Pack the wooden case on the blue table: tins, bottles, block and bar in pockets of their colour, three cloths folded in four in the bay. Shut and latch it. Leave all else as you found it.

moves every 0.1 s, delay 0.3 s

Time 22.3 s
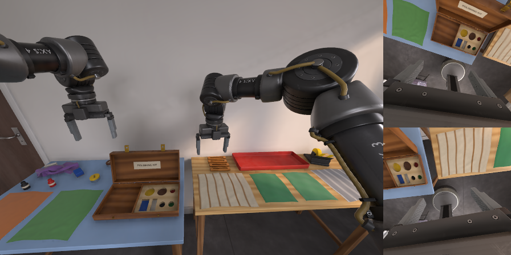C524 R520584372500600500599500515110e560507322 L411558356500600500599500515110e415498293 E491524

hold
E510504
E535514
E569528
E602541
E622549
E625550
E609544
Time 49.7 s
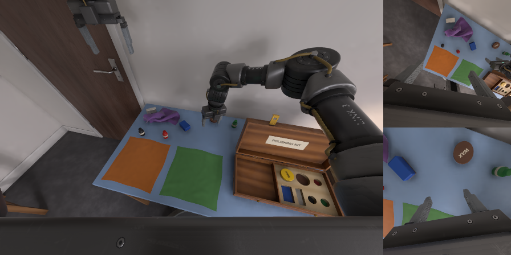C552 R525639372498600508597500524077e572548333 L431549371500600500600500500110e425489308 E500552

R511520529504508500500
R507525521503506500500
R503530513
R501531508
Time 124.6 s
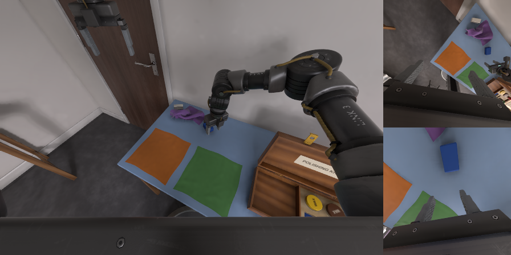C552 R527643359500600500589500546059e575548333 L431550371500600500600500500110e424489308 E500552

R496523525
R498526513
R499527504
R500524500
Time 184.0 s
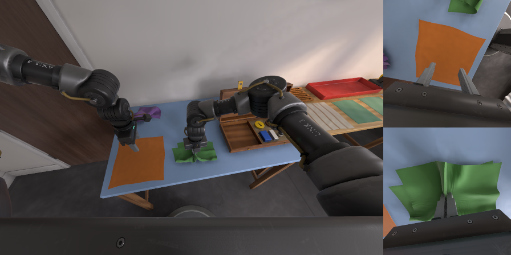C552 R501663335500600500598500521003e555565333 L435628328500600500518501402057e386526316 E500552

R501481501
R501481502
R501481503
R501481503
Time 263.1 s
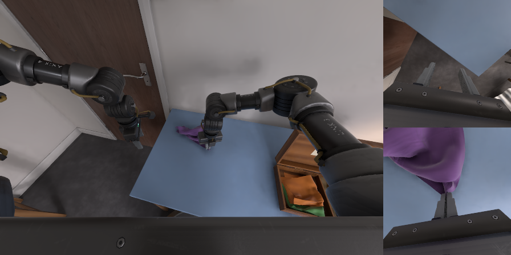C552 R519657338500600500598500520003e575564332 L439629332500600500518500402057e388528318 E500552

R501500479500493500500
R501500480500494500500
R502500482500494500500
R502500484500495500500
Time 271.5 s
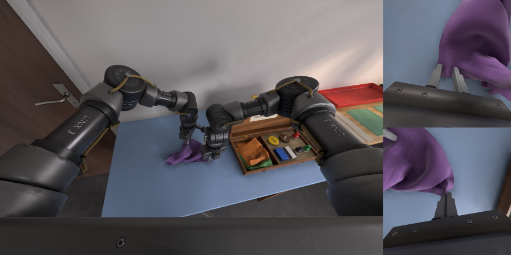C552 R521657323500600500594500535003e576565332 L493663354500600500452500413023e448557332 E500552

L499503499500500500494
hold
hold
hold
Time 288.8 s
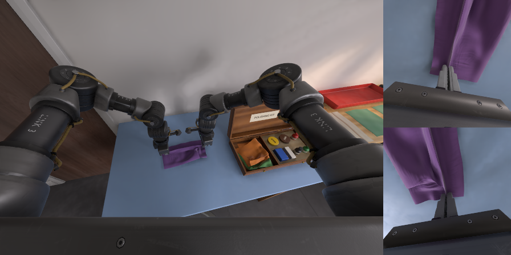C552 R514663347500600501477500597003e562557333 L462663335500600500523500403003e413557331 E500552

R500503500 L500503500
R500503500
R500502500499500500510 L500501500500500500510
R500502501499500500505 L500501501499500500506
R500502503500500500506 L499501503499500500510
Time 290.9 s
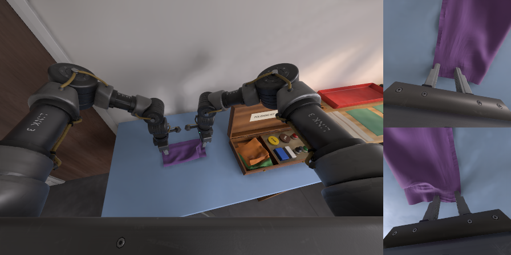C552 R513662351500600500477500597036e560556334 L461662339500600500523500403036e414555331 E500552

R501475499500497500500 L496472497
R501474498500494500508 L491472494
R502474496500492500500 L483474490500501500500
R502475493500491500505 L478476488
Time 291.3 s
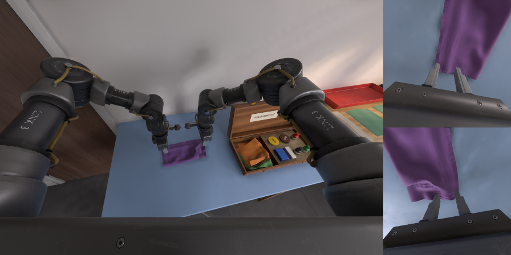C552 R513657351500600500476500597041e561551334 L461655339500600500523500403036e412549331 E500552

R504475490500490500500 L473477486500501500500
R504475488500490500506 L472478484500501500500e471480487
R506476486500490500500 L471480483e472481486
R506477484499491500503 L472482484
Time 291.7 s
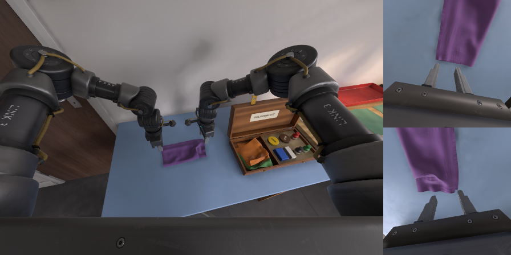C552 R514647349500600500467500594051e564543333 L455646335500600500522500402036e403542327 E500552

R506480485499492500500 L473484485
R505484486500493500500 L473485485
R504489489500494500500 L473486485
R504492492 L472486485
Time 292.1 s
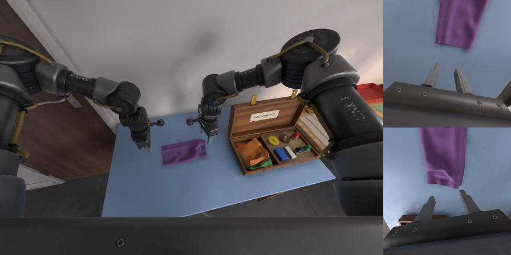C552 R516638344500600500455500589060e568535332 L444638329500600501521500402036e391535322 E500552

R502495496 L472487485
R501498498500499500503 L472488485
L474491486
L477493488e480493481
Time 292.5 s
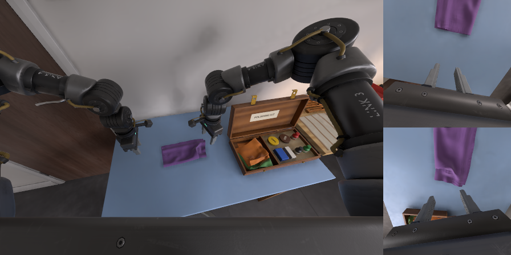C552 R517634340500600500449500586060e569533331 L435633324500600500521500402036e383533316 E500552

L483496491e486495486
L489497493
L495499496
hold
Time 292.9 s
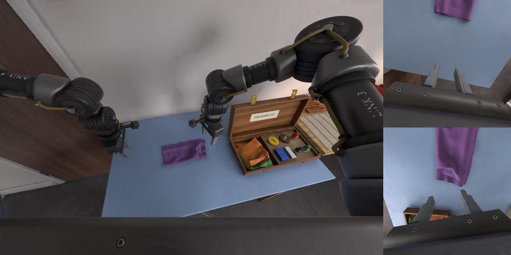C552 R518634340500600500448500586063e570532331 L424629318500600500521500402036e372530307 E500552

L499500500
hold
L500499500500501500500
hold
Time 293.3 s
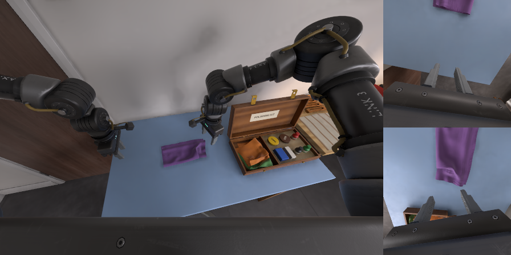C552 R518634340500600500448500586063e570532331 L422629317500600500521500402036e370530306 E500552

hold
hold
R499501500500497500497
R497502499500493500500
R495503498500489500495
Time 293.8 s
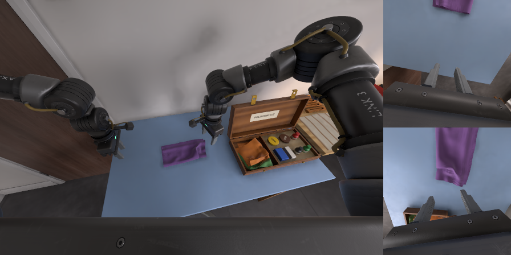C552 R518634340500600500448500586063e570532331 L422629317500600500521500402036e370530305 E500552

R493505497500486500492e489498500
R492506496500483500496
R491507496500481500495
R492508496500480500500
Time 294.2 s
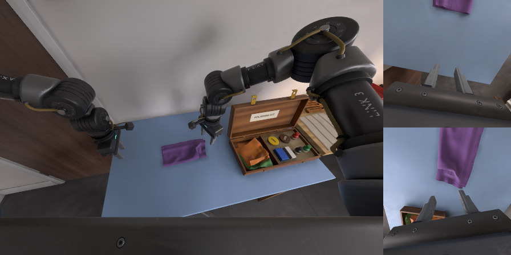C552 R516635339500600500438500579052e568532331 L422629317500600500521500402036e370530305 E500552

R493510496500481500495
R493510495500480500500
R493511495500480500495
R493511495500480500500
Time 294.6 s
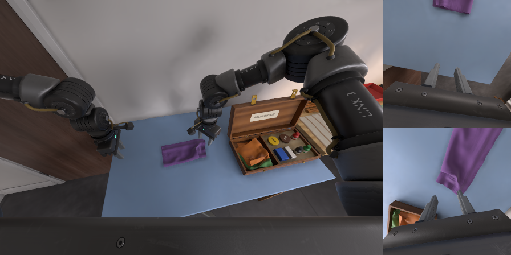C552 R513638338500600500420500560042e563533332 L422629317500600500521500402036e370529305 E500552

R494512494500481500496
R494512494500481500500
R495513494500481500500
R495513494500480500500
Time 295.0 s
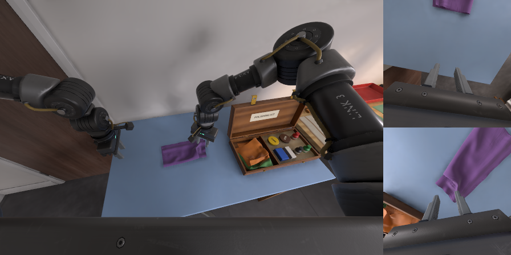C552 R510642336500600500407500538033e560535332 L422629317500600500521500402036e370529305 E500552

R495514494500480500500e488504500
R495514494500481501500
R495516493500481501500
R496518493500481500500
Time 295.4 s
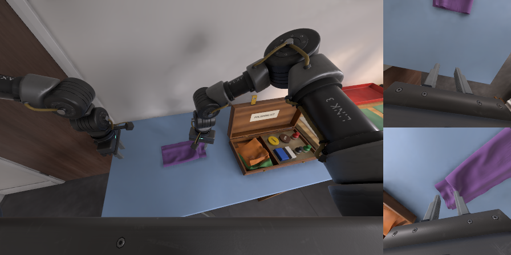C552 R509647334500600500401500516033e557538332 L422629317500600500521500402036e370529305 E500552

R497520494500481500500e495518502
R499519497501487500500e500525502
R500518498500493500500e508528503
R500516499e506525502
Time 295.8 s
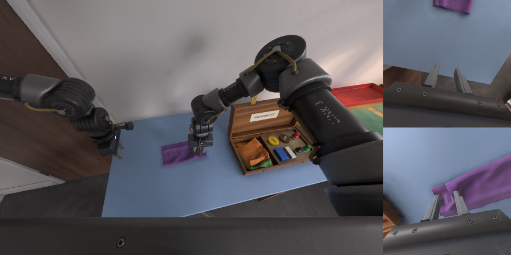C552 R507654331500600500401500487033e552543333 L422629317500600500521500402036e370530306 E500552

R500512500e504518502
R500510500e501512501
R500508500501500500497
R500506500
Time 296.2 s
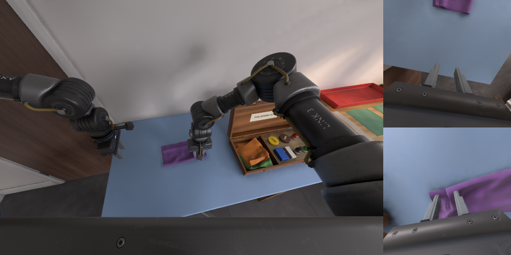C552 R507660331500600499402500481033e554550333 L422629317500600500521500402036e370530305 E500552

R500504500
R500503500
R500502500500500500507
R501502500
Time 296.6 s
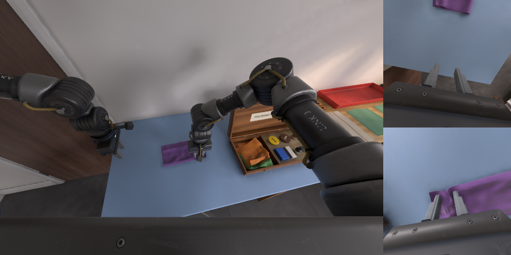C552 R507662331500600500402500481030e554553333 L422628317500600500521500402036e370529305 E500552

R503502500499500500511
R504502500
R505502500500500500506
R505502501
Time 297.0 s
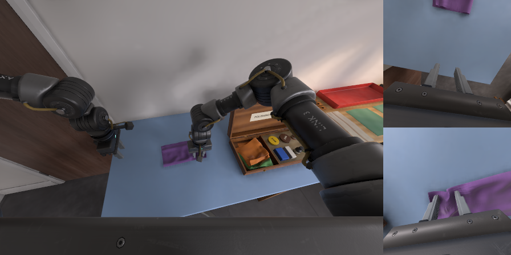C552 R507662331500600500402500481041e554554333 L422628317500600500521500402036e370529305 E500552

R504502501500500500505
R504502501
R504502500500501501505
R505502500
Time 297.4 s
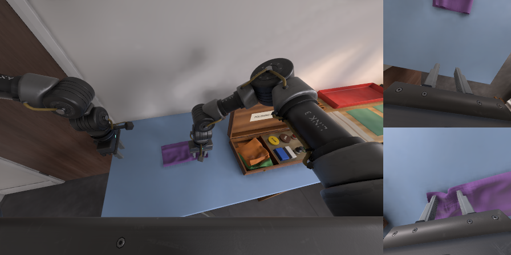C552 R508662331500600500402500481051e555554333 L422628317500600500521500402036e370529305 E500552

R505502500500500500505
R505502501
R504502501
hold
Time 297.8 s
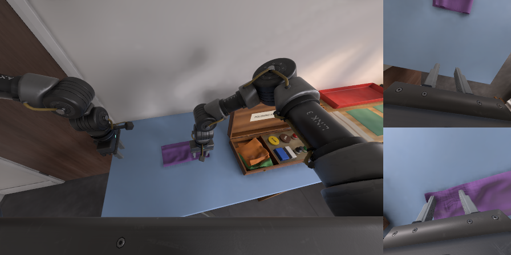C552 R509662331500600500402500481060e557554334 L422628317500600500521500402036e370529305 E500552

R502501500
R502497500
R502492500
R501486500
R500482500
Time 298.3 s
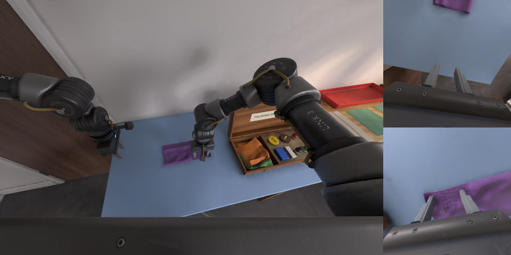C552 R510662331500600500402500481060e557553334 L422628317500600500521500402036e370529305 E500552

R497483500
R494485500
R489488500
R483489500
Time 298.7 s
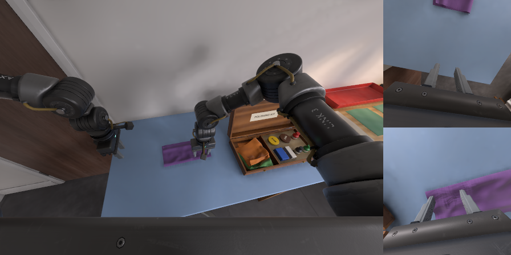C552 R510658331500600500402500481061e558550333 L422628317500600500521500402036e370529305 E500552

R477491501
R473493500
R473495501
R474497500
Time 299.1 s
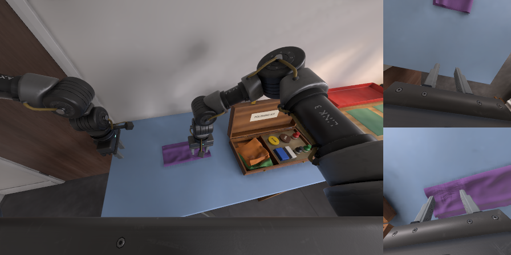C552 R506653331500600500402500481061e555546333 L422628317500600500521500402036e370529305 E500552

R480498500
R486499500
R493500500
R497500500
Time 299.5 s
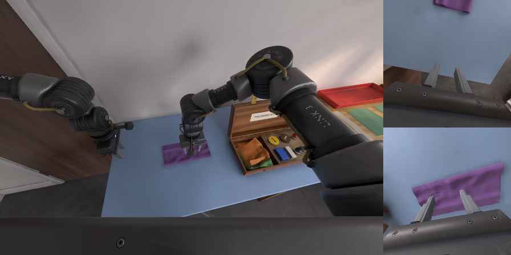C552 R496651332500600500402500481061e545546332 L422628317500600500521500402036e370529305 E500552

hold
hold
hold
hold
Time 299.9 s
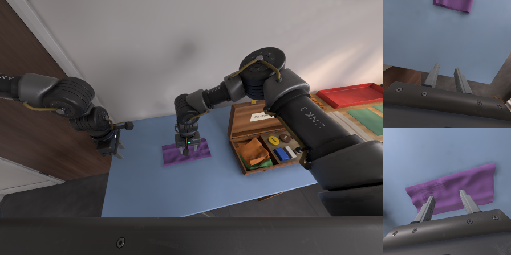C552 R493651332500600500402500481061e543547331 L422628317500600500521500402036e370529305 E500552

hold
R501500500
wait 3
R500502500
R499505500e498502500
R498509501500499500500e494504499
R497512501
R497514502500498500500
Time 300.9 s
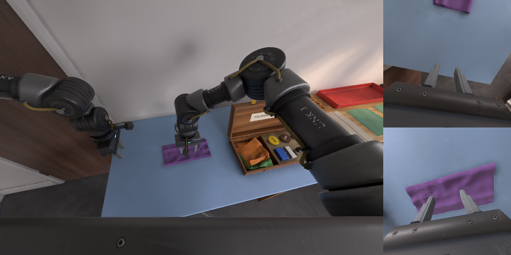C552 R493651332500600500402500481061e543547331 L422628317500600500521500402036e370529305 E500552

R497514502
R498513502500498500500
R498511501
R498508501
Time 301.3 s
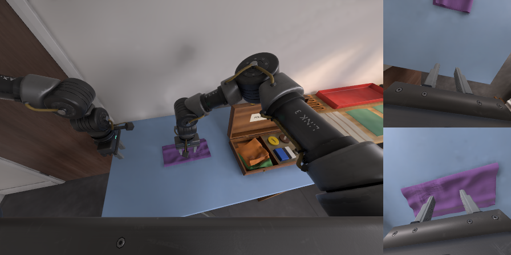C552 R492656332500600500402500479061e541551331 L422629317500600500521500402036e370530306 E500552

R498506501
R499506500
R500506500500499500500
R501506500
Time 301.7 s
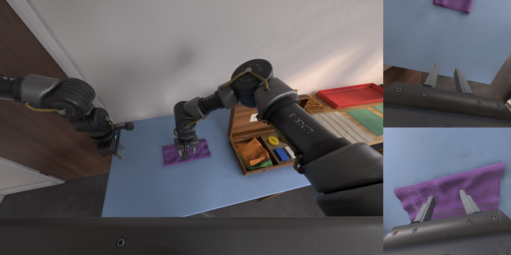C552 R491660333500600500402500478061e540554331 L422629317500600500521500402036e370530306 E500552

R501505500
R500504500
R500504500
R500503500
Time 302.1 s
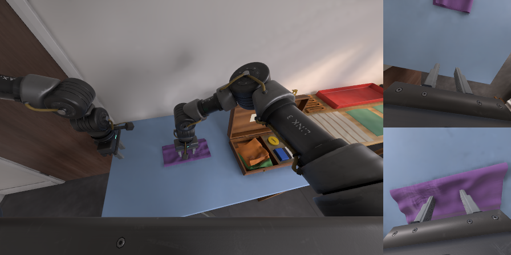C552 R491663333500600500403500477061e539556331 L422629317500600500521500402036e370530305 E500552

hold
R500504500500500500494
hold
hold
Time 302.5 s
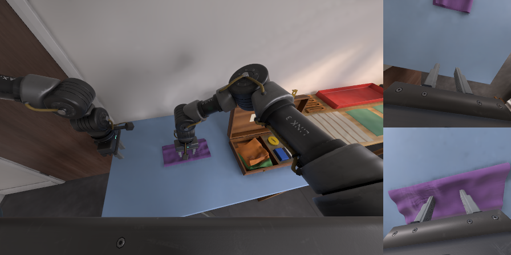C552 R491663333500600500403500477061e539556331 L422629317500600500521500402036e370530306 E500552

hold
R501504500500500500494
hold
R501504500500500500494
